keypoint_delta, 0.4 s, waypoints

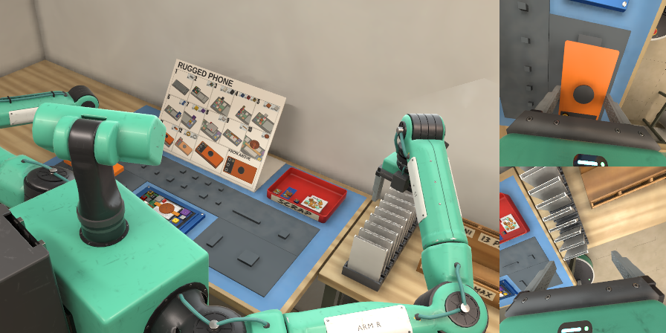R 376 759 881, 0 100 0, 72 0 -70, 110. L -429 932 1245, 0 100 0, -56 0 -83, 82. Base. Camera 996, 3 60 80, 100 -5 0

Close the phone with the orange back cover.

R500500500499500501499500501 L626499422505501506495501490 B500500500
